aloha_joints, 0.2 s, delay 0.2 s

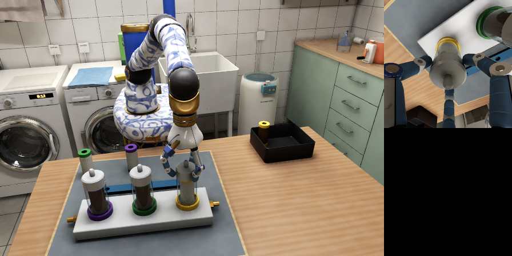R joints -27 47 -26 66 20 71 154, 624 133 1023, 0 -1 -100, -88 -47 0, 58, tips 0 -38 146, 34 16 146, -30 21 146. Torso joints 582. Base. Camera 1278 70 1507, -88 11 -47, 13 99 -2
[-0.479, 0.824, -0.459, 1.150, 0.345, 1.238, 2.688, 0.41, 0.000, -0.038, 0.146, 0.034, 0.016, 0.146, -0.030, 0.021, 0.146, 0.582, 0.000, 0.000, 0.000]

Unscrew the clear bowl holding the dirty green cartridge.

[-0.477, 0.801, -0.460, 1.117, 0.332, 1.290, 2.667, 0.54, 0.000, -0.046, 0.147, 0.040, 0.022, 0.146, -0.039, 0.023, 0.146, 0.582, 0.000, 0.000, 0.000]
